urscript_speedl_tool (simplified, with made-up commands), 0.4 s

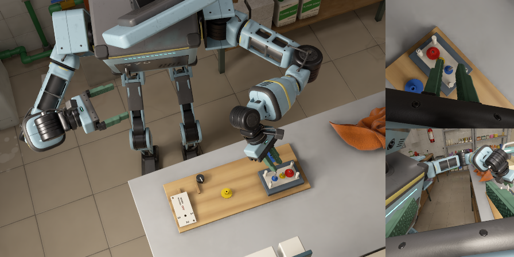R -289 1323 887, 89 7 44, 45 -6 -89, 110. L 189 1544 779, 48 81 -34, -59 1 -81, 21. Camera 1659, -4 86 51, 100 5 0

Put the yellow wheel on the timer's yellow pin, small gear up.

right: speedl(in_tool([0.000, 0.000, 0.000, 0.00, 0.00, 0.00]), a=5)
right: rq_move(0)
left: speedl(in_tool([-0.096, 0.107, -0.052, -0.43, -0.02, 0.60]), a=5)
left: rq_move(206)
